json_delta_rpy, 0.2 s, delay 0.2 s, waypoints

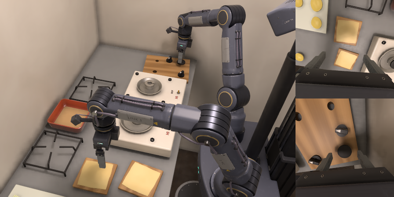R 300 -581 60, 0 0 -100, -17 -99 0, 72. L 525 201 190, 0 0 -100, 0 -100 0, 110. Base. Camera 331 791 1008, 8 -72 -68, -99 -14 3

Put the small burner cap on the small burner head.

{"right": {"position": {"x": -1.0, "y": 1.6, "z": -6.1}, "grip": 0.57}, "left": {"position": {"x": 0.1, "y": 0.5, "z": -0.2}, "rotation": {"roll": -0.1, "pitch": -0.1, "yaw": 0.0}}, "base": {"forward": -0.2, "left": 0.0, "turn_left": 0.0}}
